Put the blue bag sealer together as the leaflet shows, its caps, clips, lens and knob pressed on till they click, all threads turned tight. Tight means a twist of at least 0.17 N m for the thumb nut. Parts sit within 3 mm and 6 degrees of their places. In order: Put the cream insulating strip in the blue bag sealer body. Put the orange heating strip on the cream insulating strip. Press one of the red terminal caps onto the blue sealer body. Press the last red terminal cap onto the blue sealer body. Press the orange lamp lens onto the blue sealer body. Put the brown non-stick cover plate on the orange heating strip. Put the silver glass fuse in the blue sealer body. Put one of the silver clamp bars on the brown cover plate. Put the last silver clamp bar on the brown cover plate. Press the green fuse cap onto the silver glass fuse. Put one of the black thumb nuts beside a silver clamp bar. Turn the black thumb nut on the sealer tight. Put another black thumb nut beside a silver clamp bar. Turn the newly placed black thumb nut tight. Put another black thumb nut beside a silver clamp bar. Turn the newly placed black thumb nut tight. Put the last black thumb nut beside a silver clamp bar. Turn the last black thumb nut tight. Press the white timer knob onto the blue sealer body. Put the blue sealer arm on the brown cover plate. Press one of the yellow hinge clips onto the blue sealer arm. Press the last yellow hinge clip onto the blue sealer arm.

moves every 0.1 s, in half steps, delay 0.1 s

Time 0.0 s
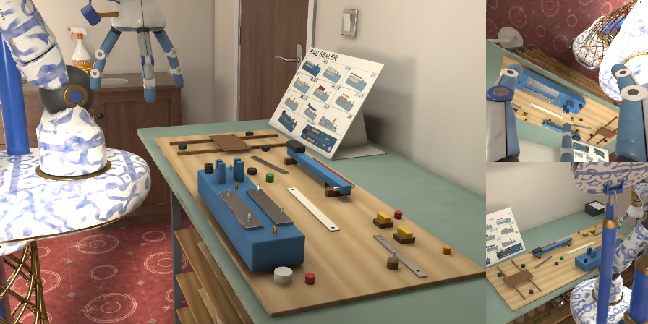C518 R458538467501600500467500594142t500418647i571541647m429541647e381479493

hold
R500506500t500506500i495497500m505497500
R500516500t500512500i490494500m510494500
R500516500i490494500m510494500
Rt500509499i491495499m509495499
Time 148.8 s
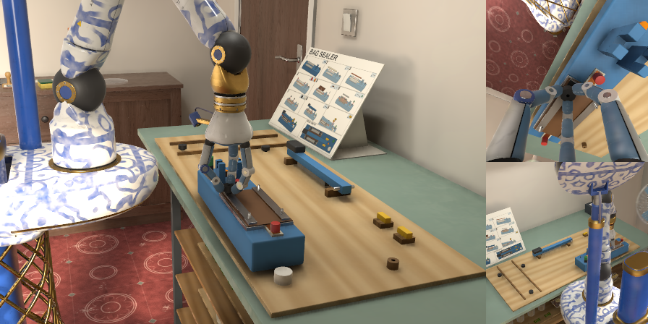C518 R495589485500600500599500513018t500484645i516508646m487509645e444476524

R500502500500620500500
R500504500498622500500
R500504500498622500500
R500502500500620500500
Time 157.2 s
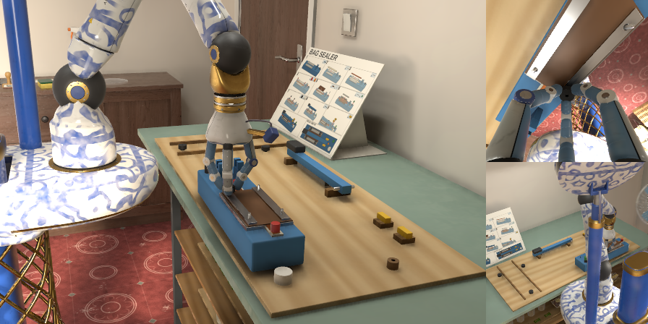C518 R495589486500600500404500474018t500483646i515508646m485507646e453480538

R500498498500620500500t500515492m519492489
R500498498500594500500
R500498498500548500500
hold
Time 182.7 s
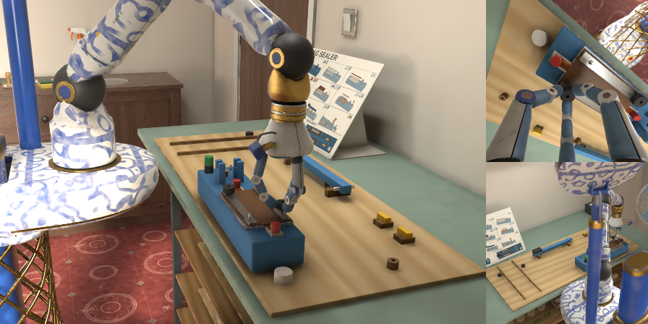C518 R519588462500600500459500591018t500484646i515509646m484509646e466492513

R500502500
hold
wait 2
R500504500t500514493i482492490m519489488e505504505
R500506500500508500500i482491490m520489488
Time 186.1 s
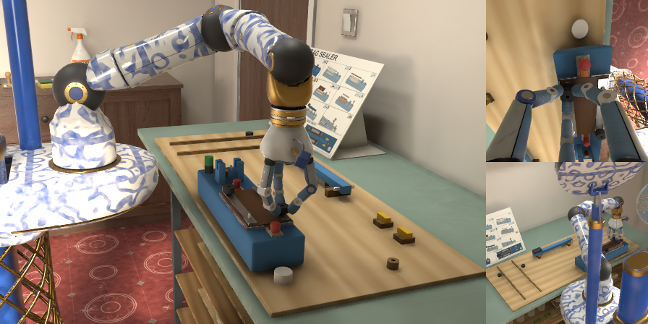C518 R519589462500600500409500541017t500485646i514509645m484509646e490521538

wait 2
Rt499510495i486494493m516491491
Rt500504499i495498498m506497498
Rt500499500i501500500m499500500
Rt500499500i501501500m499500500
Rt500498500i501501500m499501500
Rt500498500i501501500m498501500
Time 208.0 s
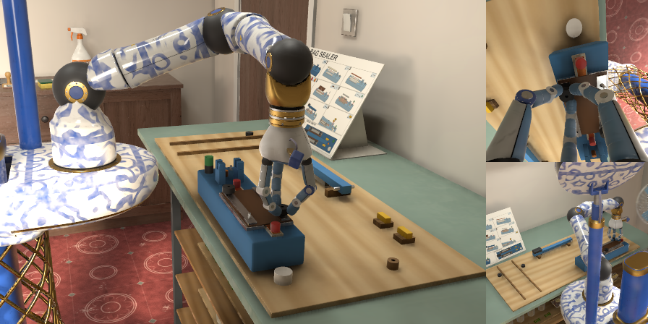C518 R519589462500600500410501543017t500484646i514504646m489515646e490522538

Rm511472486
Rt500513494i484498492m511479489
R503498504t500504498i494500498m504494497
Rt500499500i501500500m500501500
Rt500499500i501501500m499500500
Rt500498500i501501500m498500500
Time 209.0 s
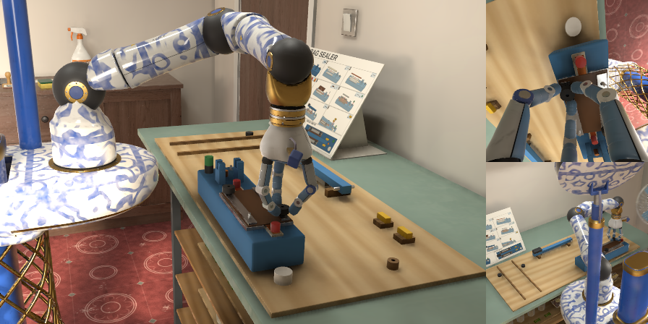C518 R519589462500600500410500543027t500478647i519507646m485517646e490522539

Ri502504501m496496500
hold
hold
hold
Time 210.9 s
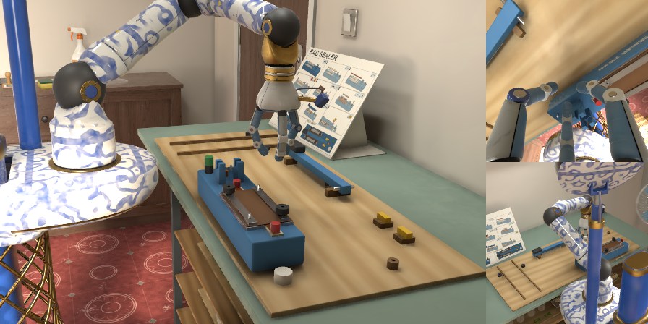C518 R519580519500600500433500426034t500475647i522513647m478513647e464504579

R499514635500412502500e430480548
R499514637500412502500e435482541
R499514635502412500500e442484532
R499514635502412500500e447488528
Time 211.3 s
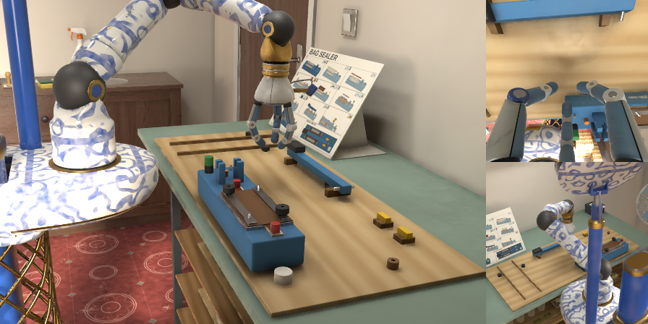C518 R519583547500600499491499400034t500475647i522513647m478513647e450500588

R499516635502412502500e457494522
R499518635502412502500e464498519
R499520635502412502500e472504518
R499520635502412500500e480508519
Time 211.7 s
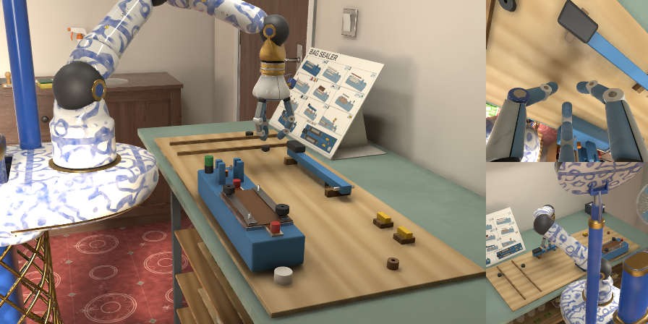C518 R519587576500600499552499415034t500475647i522513647m478513647e442500593

R498524633502414500500e488514518
R498530632502416500500e497520519
R500534617502424500500e505526520
R500536599502436500500e509528519
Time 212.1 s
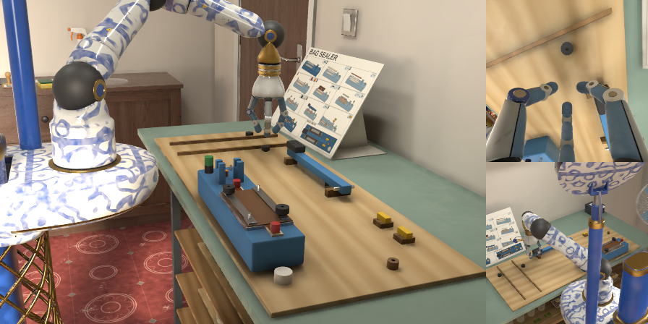C518 R518593603500600499592499460034t500475647i522513647m478513647e441505597

R499536567502456500500e510526515
R501532538502474500500e509520509
R502520514e506510503
R500508502502498500500e502502502
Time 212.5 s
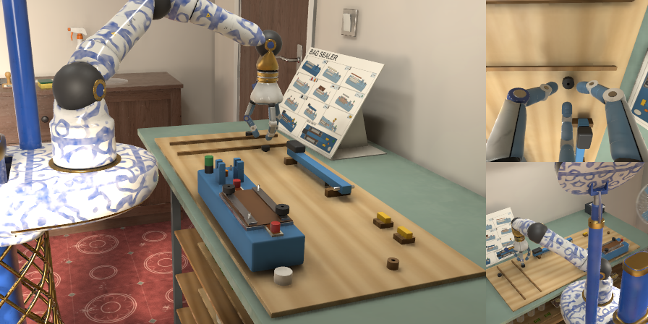C518 R518599613500600499598500482034t500475647i522513647m478513647e443509600

R500500498
hold
hold
hold
R502510500
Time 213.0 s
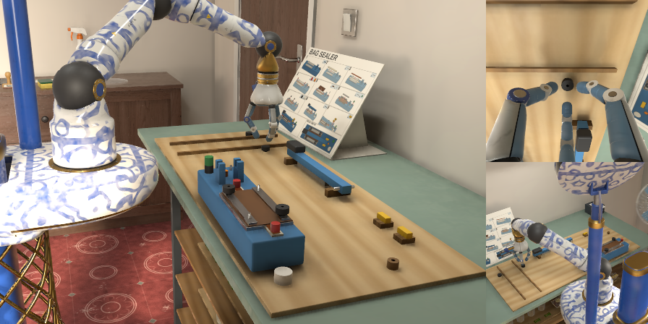C518 R518599613500600500598500481034t500475647i522513647m478513647e443509600

R504522499
R504530499
R500528500t500503500i497498500m502499500
R500524500t500505500i495497500m504498500
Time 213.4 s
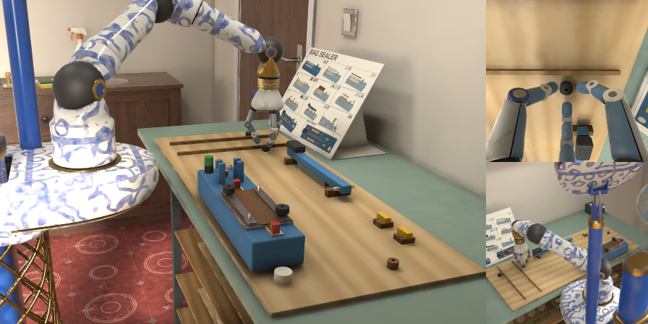C518 R519605613500600499598500481034t500475647i522513647m479512647e444511601

R500518500t500505500
R500510500t500505500i495497500m504497500
Rt500505500i495497500m504497500
Rt500505500i495497500m504497500
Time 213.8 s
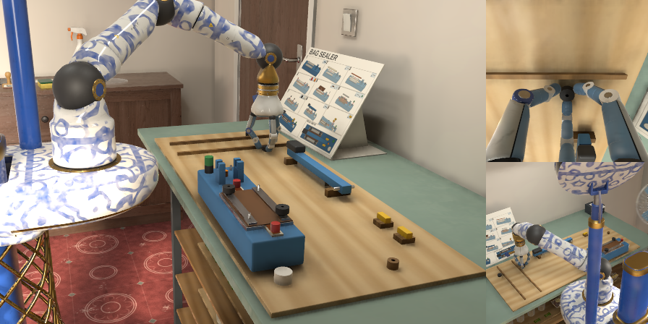C518 R519607613500600500598500481022t500482647i517510647m483510647e445512601

Rt500501500i499499500m501500500
Rt500505497i493496496m507496496
Rt500510495i487492492m513493493
Rt500514493i483490489m517490490
Rm516491491
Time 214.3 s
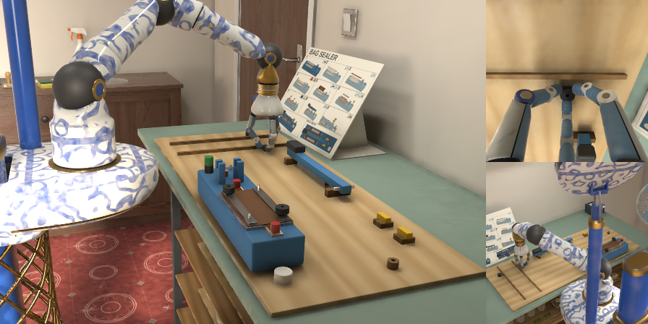C518 R519607613500600500598500481019t500483646i515509647m484509646e445512601

Ri484491491
Rm516493492
R500496498t500512494
R499486494500496500500
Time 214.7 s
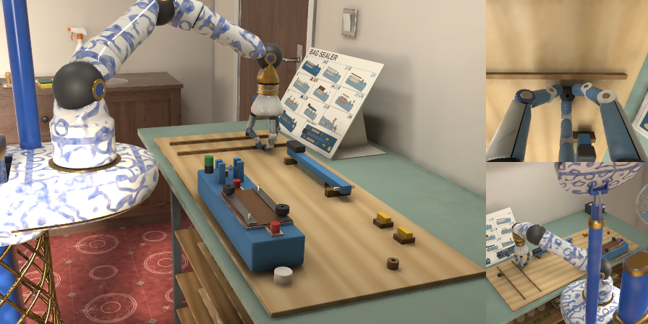C518 R519607613500600500598500481018t500484646i515509646m484508646e445512601

R500476486500492500500
R497470464500480500500
R495466436500466502500e496458472
R493462408500450502500e498446458
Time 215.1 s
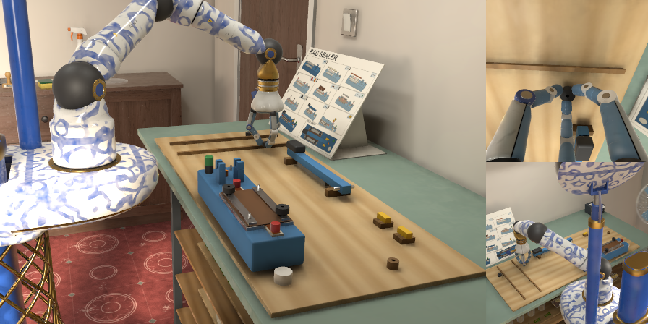C518 R518602608500600500600500491018t500484646i515509646m484508646e444506597

R492460388500438500500e502438443
R491460378500432500500e503434433
R493460374498432502500
R493460374498432502500
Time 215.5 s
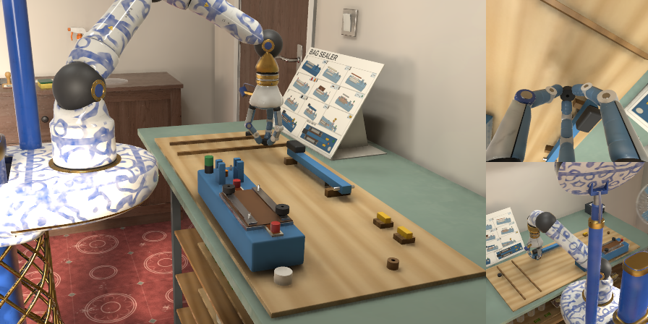C518 R517594585501600501594499535018t500484646i515509646m484508646e444493584

R493460374498430502500
R490460372498428500500e501454421
R490462372498428500500e500462425
R493464374498430500500e500468427
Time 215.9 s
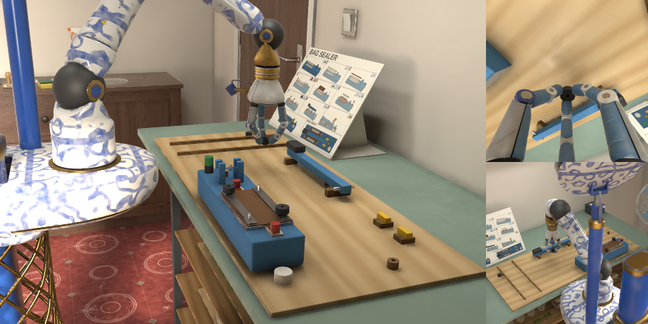C518 R515586559500600501565499576018t500484646i515509646m484508646e444482567

R492464372498430502500i485489491m516493492e502472427
R492464372498430502500e503478431
R492468370500428500500e503484435
R492472370500430500500
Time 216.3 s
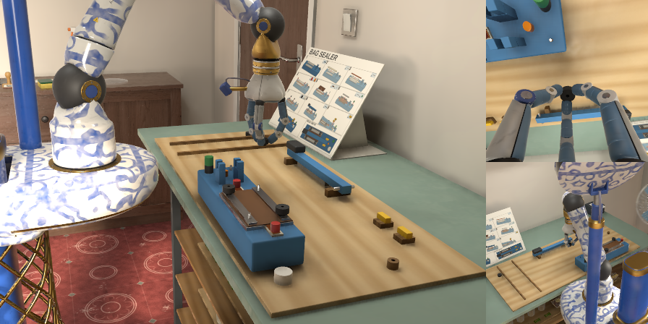C518 R513579532500600501520499598018t500484646i515508646m485509646e445477552

R492478370498430500500
R492488370498428500500
R491502376498430500500
R493520394500440500500
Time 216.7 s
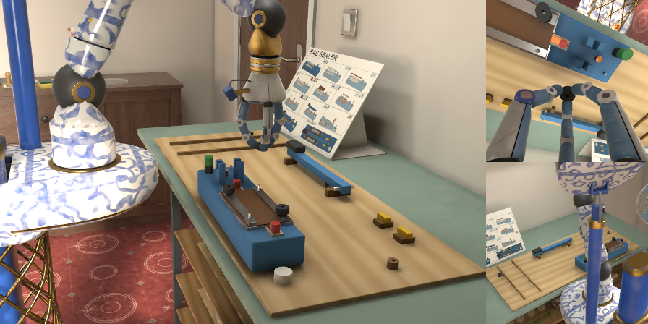C518 R511575505500600501469499595018t500484646i515508646m485509646e448477540

R495536420500454500500
R497542452498474498500i484491491
R499538478498488498500
R499522494
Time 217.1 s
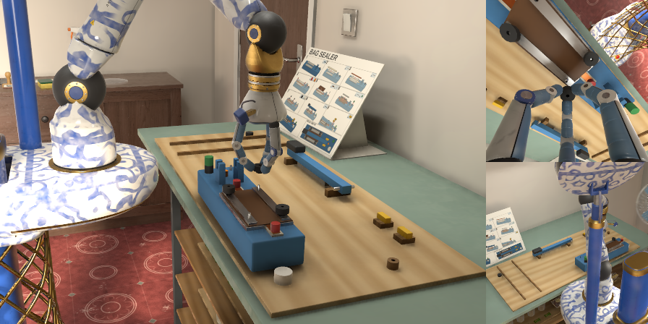C518 R510583491500600500444500583018t500484646i515508646m485509646e455481534

hold
hold
hold
hold
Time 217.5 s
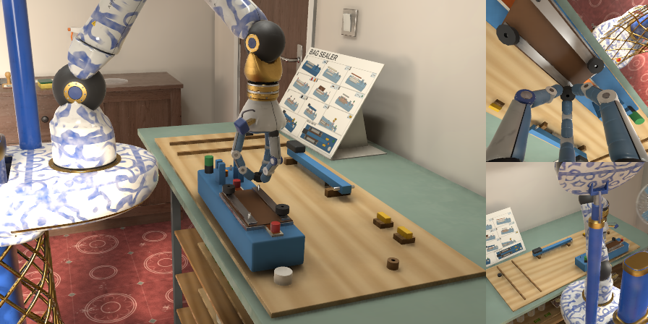C518 R510584490500600500444500583018t500484646i515508646m485509646e455481534

R500508502
R500516502
R500518502e503502490
R500514500e500500486
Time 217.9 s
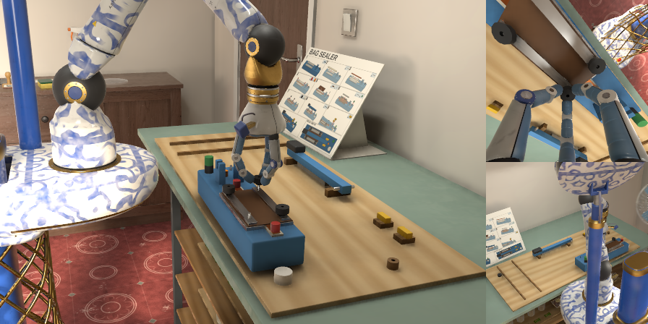C518 R510587491500600500444500583018t500484646i515509646m485509646e456481534

R498508500
hold
hold
hold
hold
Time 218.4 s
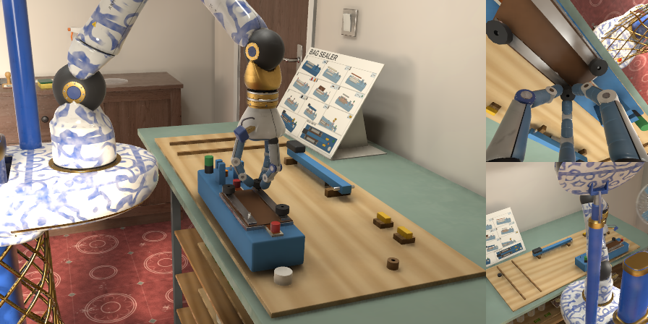C518 R510588491500600500444500583018t500484646i515509646m485509646e456481533

hold
R500504500t500514493i480489488m518491490
R500508500500508500500m519490489e501500490
R500506500500548500500t500515492i479489487e501502496
R500502500500590500500
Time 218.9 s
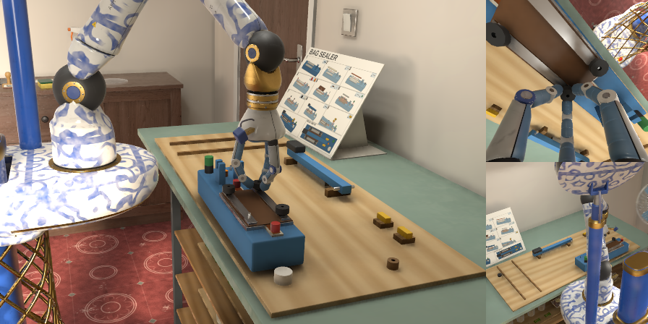C518 R510589490500600500455500589018t500484646i515508646m485509646e456481532

R500502500500614500500
R500502500500620500500i479489488
R498502500500622500500e519512532
R498502500500620500500
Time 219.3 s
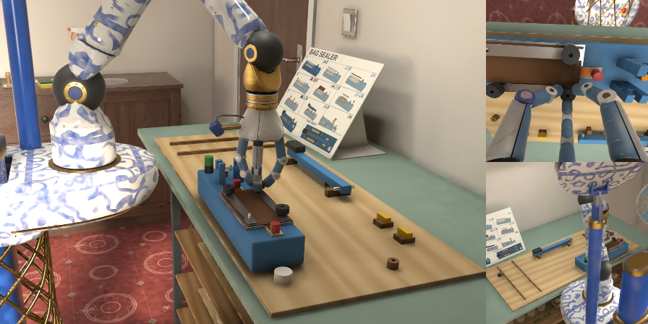C518 R509589490500600500535500594018t500484646i515509646m485509646e458483537

R500502502498622502500
R500502502500620502500
R500502502500620500500e521520535
R500502502498620500500
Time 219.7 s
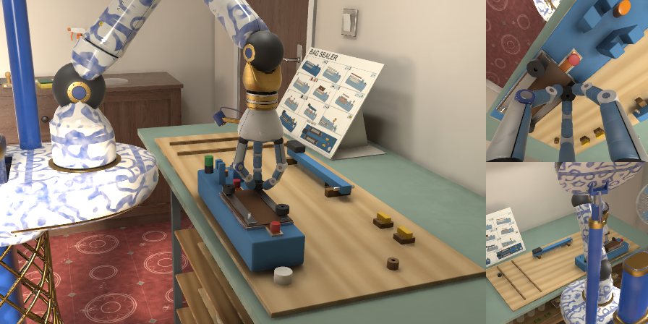C518 R509589490500600500594500534018t500484646i515509646m485509646e462486543

R500502502498620500500
R500502502500620500500e523528537
R500502502500622500500
R500502502500622500500
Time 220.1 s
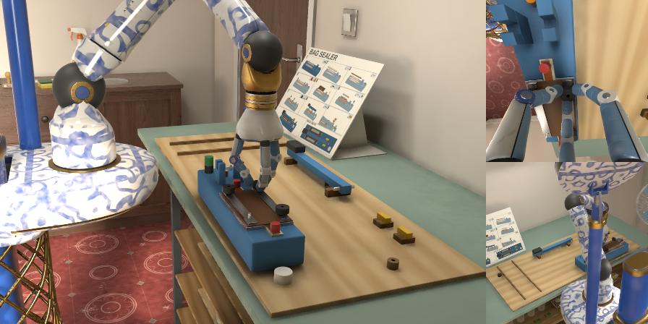C518 R509589491500600500587500451018t500484646i515509646m485509646e466491551

R500502502498620500500e527536537
R500502500498620500500
R502502502500620500500
R502502500500622500500e526544531
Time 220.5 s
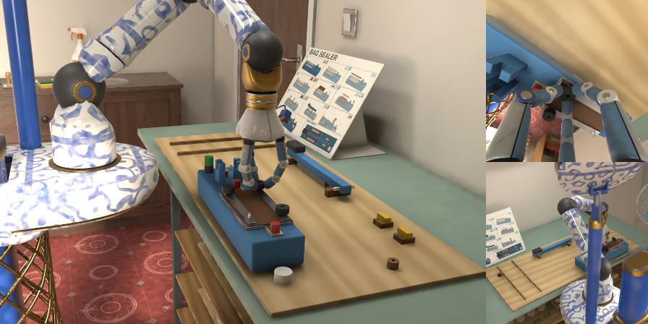C518 R509589491500600500520500402018t500484646i515509646m485509646e471498558

R502502500500622500500
R502502500498620500500
R502502500500620500500e524546525
R502502500500620500500
